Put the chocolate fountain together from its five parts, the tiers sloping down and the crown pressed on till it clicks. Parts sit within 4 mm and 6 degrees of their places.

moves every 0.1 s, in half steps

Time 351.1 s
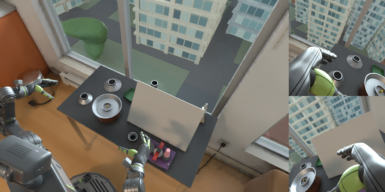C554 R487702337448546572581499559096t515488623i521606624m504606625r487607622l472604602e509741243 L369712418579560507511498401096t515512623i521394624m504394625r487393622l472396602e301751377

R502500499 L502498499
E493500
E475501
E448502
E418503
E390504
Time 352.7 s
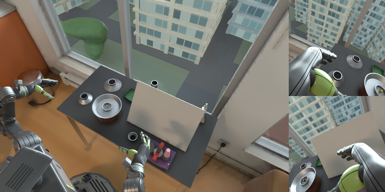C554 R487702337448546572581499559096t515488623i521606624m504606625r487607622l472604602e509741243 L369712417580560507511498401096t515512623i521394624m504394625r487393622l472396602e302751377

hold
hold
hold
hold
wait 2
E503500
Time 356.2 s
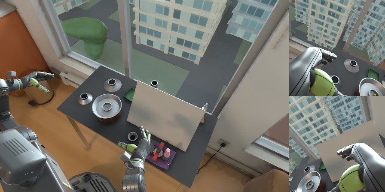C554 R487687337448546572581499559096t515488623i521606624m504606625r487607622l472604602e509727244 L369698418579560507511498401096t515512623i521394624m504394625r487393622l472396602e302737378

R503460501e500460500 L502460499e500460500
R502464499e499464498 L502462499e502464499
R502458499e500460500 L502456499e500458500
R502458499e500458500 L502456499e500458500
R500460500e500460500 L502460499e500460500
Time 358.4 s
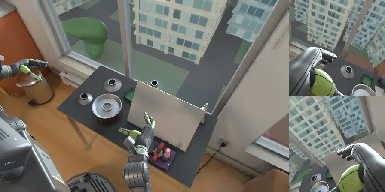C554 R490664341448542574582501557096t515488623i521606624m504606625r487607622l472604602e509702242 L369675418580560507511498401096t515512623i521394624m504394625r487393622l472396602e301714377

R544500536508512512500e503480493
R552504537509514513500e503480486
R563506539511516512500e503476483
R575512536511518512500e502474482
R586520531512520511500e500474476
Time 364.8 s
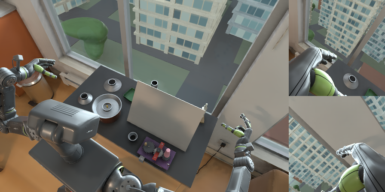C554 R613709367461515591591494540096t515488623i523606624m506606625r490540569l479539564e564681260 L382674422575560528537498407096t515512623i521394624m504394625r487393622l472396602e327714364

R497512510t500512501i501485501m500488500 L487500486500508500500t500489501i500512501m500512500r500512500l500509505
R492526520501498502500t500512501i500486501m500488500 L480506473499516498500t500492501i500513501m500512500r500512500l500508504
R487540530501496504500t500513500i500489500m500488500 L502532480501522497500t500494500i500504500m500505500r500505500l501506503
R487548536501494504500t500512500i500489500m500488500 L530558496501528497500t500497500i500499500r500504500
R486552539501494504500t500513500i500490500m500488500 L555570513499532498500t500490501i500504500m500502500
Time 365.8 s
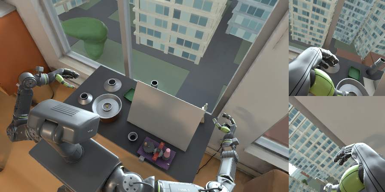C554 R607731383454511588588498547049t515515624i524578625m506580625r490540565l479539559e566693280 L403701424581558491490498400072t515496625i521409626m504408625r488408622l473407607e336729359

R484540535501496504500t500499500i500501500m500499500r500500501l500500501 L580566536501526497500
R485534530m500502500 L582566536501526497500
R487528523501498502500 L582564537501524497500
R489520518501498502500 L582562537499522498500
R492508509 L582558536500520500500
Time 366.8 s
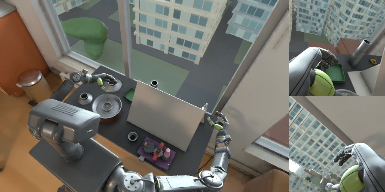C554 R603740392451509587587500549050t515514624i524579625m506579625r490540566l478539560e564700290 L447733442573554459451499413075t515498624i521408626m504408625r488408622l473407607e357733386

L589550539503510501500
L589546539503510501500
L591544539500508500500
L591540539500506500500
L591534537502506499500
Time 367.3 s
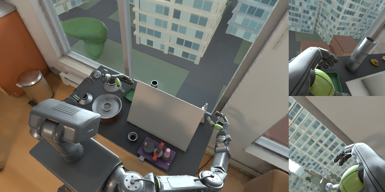C554 R603740392451509587587500549050t515514624i524579625m506579625r490540566l478539560e564700290 L474748453568554450441499419075t515498624i521408626m504408625r488408622l473407607e383735397

L586524534502504499500
L579512528
L572500524501500502500
L559488518
L549476513
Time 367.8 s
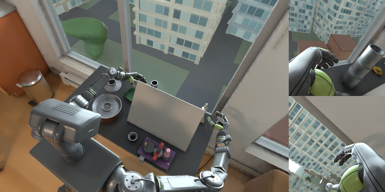C554 R603741392451509587587500549050t515514624i524579625m506579625r490540566l478539560e564700289 L496751460566554448439500421075t515498624i521408626m504408625r488408622l473407607e406728403

L534472505
L522470503502500499500
L508480499
L500490500
hold
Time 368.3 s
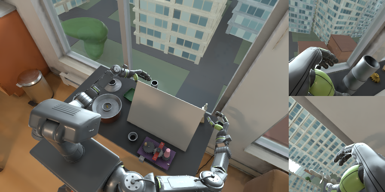C554 R603740392451509587587500550050t515514624i524579625m506579625r490540566l478539560e564700289 L501746461566555449439500421075t515498624i521408626m504408625r488408622l473407607e410724405

hold
hold
hold
R495496498 L497496497
L495496498
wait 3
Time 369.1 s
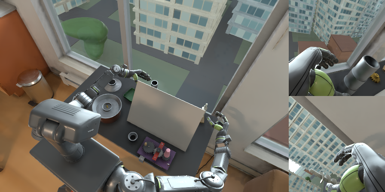C554 R603740392451509587587500549050t515514624i524579625m506579625r490540566l478539560e564699289 L501745461566554449439500421075t515498624i521408626m504408625r488408622l473407607e410725405

R488500515 L511502490t500494500i500504500m500505500r500505500l500511502
R481504530 L526508483
R474510543 L536516475t500494500i500504500m500505500r500505500
R473514545 L538516470t500495500i500504500m500505500r500505500l500506500
R472514541 L536514469t500495500i500504500m500505500r500505500l500505500
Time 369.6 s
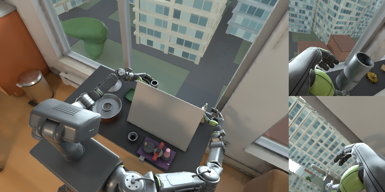C554 R599743400451509586587500550050t515514624i524579625m506579625r490540566l478539560e562702295 L508749456566555449439500421063t515492624i521413626m504414625r488414622l473418609e414726403

R476510534500500500500 L531512473t500495500i500504500m500505500r500505500l500505500
R479508526 L522510478t500496500i500504500m500505500r500505500l500505500
R484506520 L517506482497500499500t500496500i500504500m500505500r500505500l500505500
R491502511 Lt500496500i500505500m500505500r500505500l500505500
R495498504 L499498498t500496500i500505500m500505500r500505500l500505500
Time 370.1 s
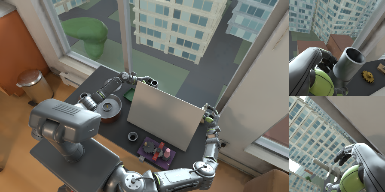C554 R595746407451509586587500550050t515514624i524579625m506579625r490540566l478539560e560705300 L515751451566554448439499421048t515484624i521420626m504422625r488422622l472427609e417728400

Lt500496500i500505500m500505500r500505500l500505500
Lt500496500i500505500m500500499r500505500l500505500
Lt500501500i500506500m500499500r500505500l500505500
Lt500496499i500502499m500502499r500503500l500496500
Lt500490499i500504499m500504500
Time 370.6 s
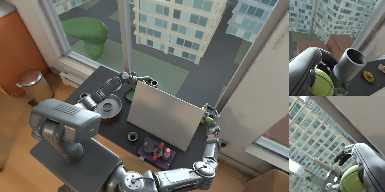C554 R595746407451509586587500550050t515514624i524579625m506579625r490540566l478539560e560705300 L515751451567554448439500421046t515485624i521424626m504423625r488429622l472433609e417728400

Lt501484498i500505499m500505499
Lt501486498i500506499
Li500508499m500506499r500501500l500501500
Lr500502500
L497494499
L494480500t501487498
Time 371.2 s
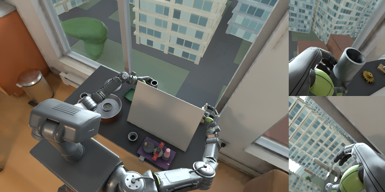C554 R595746407451509586587500550050t515514624i524579625m506579625r490540566l478539560e560705300 L515751451566554448439499421043t515482624i521424625m504425625r488430622l472429609e417728400

L490464501500498500500
L478448503
L464440506500498500500
L446434508
L430430507500498500500
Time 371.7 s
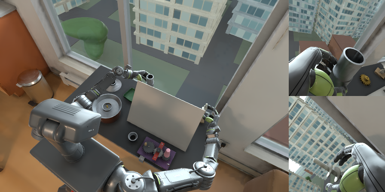C554 R595746407451509586587500550050t515514624i524579625m506579625r490540566l478539560e560705300 L506736453567554450440499420043t515482624i521424625m504425625r488430622l472429609e409728403

L422434506499496498500
L415436504499496498500
L410442503e429490509
L408446502500498500500
L406450503500498500500
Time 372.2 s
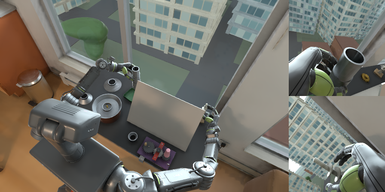C554 R594746407451509586587500550050t515514624i524579625m506579625r490540566l478539560e560705300 L482721454569555453444500417043t515482624i521424625m504425625r488430622l472429609e390727405

L406452503499498498500
L405454501499496498500
L403456499
L403458499498498501500
L403458499498498501500
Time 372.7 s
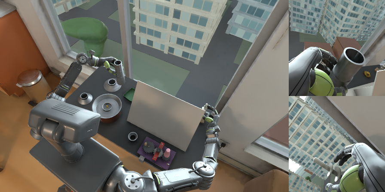C554 R594746407451509586587500550050t515514624i524579625m506579625r490540566l478539560e560705301 L456710455571554455446499416043t515482624i521424625m504425625r488430622l472429609e372723403

L404460499500498500500
L407462500500498500500
L409464499500496500500
L415466499
L427468497500498500500
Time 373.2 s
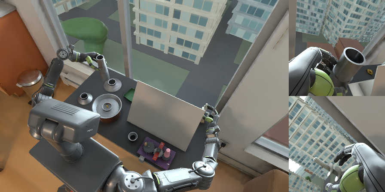C554 R594746407451509586587500550050t515514624i524579625m506579625r490540566l478539560e560705301 L433700455572554457449500414043t515482624i521424625m504425625r488430622l472429609e356718399

L435470497
L444472496
L453472497500498500500
L463474498
L476476498
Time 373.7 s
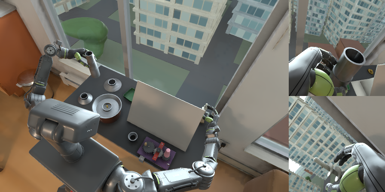C554 R594746407451509586587500550050t515514624i524579625m506579625r490540566l478539560e560705301 L420694455573554458451500413043t515482624i521424625m504425625r488430622l472429609e350713397

L489484498
hold
hold
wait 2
R501498496
R502498495 L501496496
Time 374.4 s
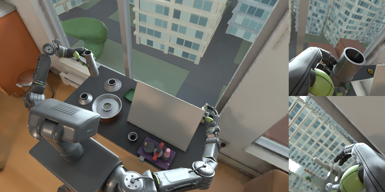C554 R594746407451509586587500550050t515514624i524579625m506579625r490540566l478539560e560705301 L419693455573554458450500413043t515482624i521424625m504425625r488430622l472429609e349712397

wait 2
L501498497
hold
Rt500506500i500495500m500496500
hold
R500498500501500502500i500495500m500496500
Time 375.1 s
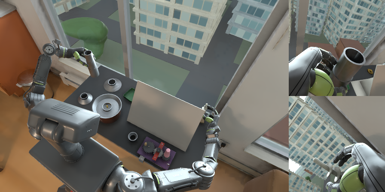C554 R595746407451509586587500550043t515518624i524576625m506577625r490540566l478539560e560705301 L419693455573554458450500413043t515482624i521424625m504425625r488430622l472429609e349712397

Rt500504500i500495500m500496500
Rt500504500i500495500m500496500
Ri500495500m500496500
Rt500504500i500495500m500496500
Rt500504500i500495500m500496500
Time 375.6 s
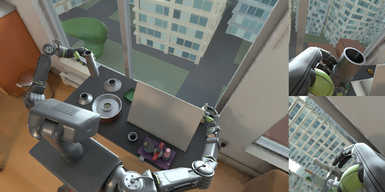C554 R595746407450508586587500550031t515523624i524568625m506571625r490540566l478539560e560705301 L419693455573554458450500413043t515482624i521424625m504425625r488430622l472429609e349712397

Rt500504500i500495500m500496500
Rt500504500i500495500m500496500
Rt500504500i500495500m500496500
Rt500504500i500494500m500496500
Rt500504500i500494500m500496500
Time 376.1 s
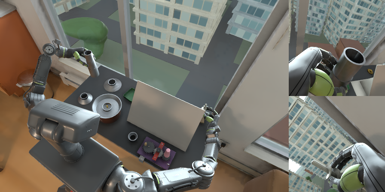C554 R595746407450508586587500550018t515529624i524561626m506565625r490540566l478539560e560705301 L419693455573554458450500413043t515482624i521424625m504425625r488430622l472429609e349712397

Rt500504500i500500499m500496501
Rt500500499i500501499m500496500
Rm500495500
Rt500498500m500495500
Rm500495500
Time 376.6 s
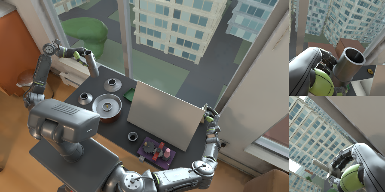C554 R595746407450508586587500550014t515530624i524561625m506558625r490540566l478539560e560705301 L419693455573554458450500413043t515482624i521424625m504425625r488430622l472429609e349712397

Rm500495500
Rm500495500 Li499507499r500502499
Rt500503499m500499499
Rt500508498i499497499m500498498r500500498l501500498
Rt500506499i499498500m500499499r500500497
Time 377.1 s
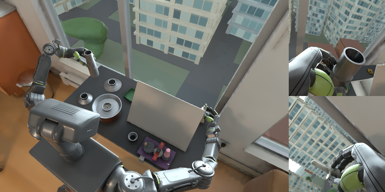C554 R595746407450508586587500550012t515530624i524561625m506554625r490540566l478539560e560705301 L419693455573554458450500413043t515482624i520424625m504425625r488431621l472429609e349712397

Rt500503500l501500497
Rt500503500m500498499r500500497
Rt500504499i500497499m500497498r500500497l500500498
R499490496r500500497l500500498
R499476496t501506499i499495499m500496499l500500498
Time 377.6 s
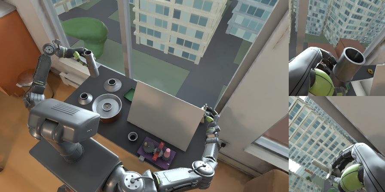C554 R594745407450508586587501550010t515532624i524560625m506554625r490540561l479540556e560705301 L419693455573554458450500413043t515482624i520424625m504425625r487431621l472429609e349712397

R501454497500496500500t501506499m500496499r500501498l500501498
R504438499500492500500i500498500l500501498
R506420498500486500500
R506408500500478500500r499501499
R504400501500474500500
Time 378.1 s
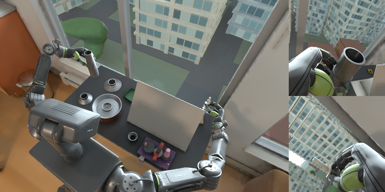C554 R595728407442509581581501558008t516533624i524558625m506553625r490541559l479541553e563694299 L419693455573554458450500413043t515482624i520424625m504425625r487431621l472429609e349712397

R502392499502472499500t499505498 Lt500486498m501506498r500500501
R496388495502472499500
R489388493500472500500
R478392493500474500500t500506498m499496498r500501499
R469394489502474499500t500507498i499498499l500501499
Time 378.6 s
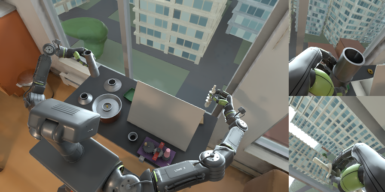C554 R593699406423509564564501577008t516533624i524558625m506553625r490542559l478541553e564678303 L419693455573554458450500413043t515482624i520424625m504425625r487431622l472429609e349712397

R458400487502474499500t500508498m500495498r500501498
R444408485500476500500l500501498
R430420481500476500500m500495498r500501498
R417434480500476500500t499505499m499496498
R406452479500478500500t499506499m499495498e499456465
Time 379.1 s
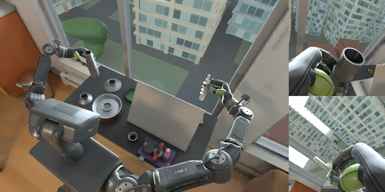C554 R576677401411509545545502589007t516533624i523557625m506553625r490543556l478542551e564664298 L419693455573554458450500413043t515482624i520424625m504425625r487431622l472429609e349712397

R398468480502480499500t499505499i500499500
R397484482500480500500t499507499
R394498486500480500500t499506499m500496498
R394508487500482500500t499505499l501500501
R395516489500484500500r500499501l501499501
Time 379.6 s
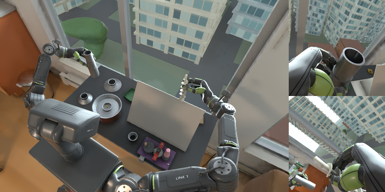C554 R550674397405509530530501595007t515533625i523557625m506553626r490543556l478542551e564659290 L419693455573554458450500413043t515482624i520424625m504425625r487431622l472429609e349712397

R397520491500484500500t499504498
R396526493500484500500r500499502l500499501
R396532498500484500500
R400536498500486500500
R401538500500488500500
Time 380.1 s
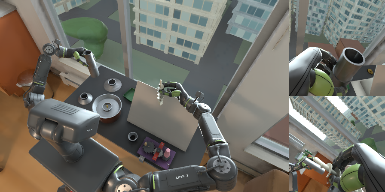C554 R519682396401508514515502599007t515533624i523557625m506553625r490542558l478541553e564661292 L419693455573554458450500413043t515482624i520424625m504425625r487431622l472429609e349712397

R401540502500488500500
R403542506500490500500
R404544509500490500500
R406544511500490500500
R407544513500492500500
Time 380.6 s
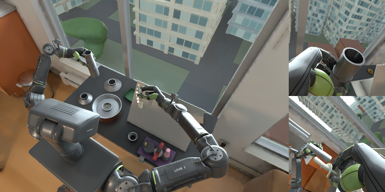C554 R492695399400508504504502600007t515533624i523557625m506553625r490542558l478541553e563669305 L419693455573554458450500413043t515482624i520424625m504425625r487431622l472429609e349712397

R406546515500494500500
R407548517500494500500t499506499
R410546520500494500500t499507498r500501499l501501500
R411546524500496500500r500501498l500501499
R416544526500498500500t499508498i500498500m500494498
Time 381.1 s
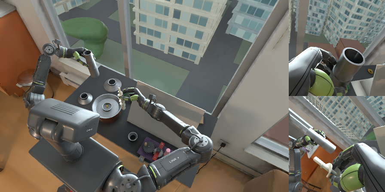C554 R467708405400508498498502600007t515533624i523557625m506553625r490543558l478541552e556684322 L419693455573554458450500413043t515482624i520424625m504425625r487431622l472429609e349712397

R422542526500498500500
R431536528
R439532525500500500500
R450526521500500500500
R460520518t499507498i500500499m499495497
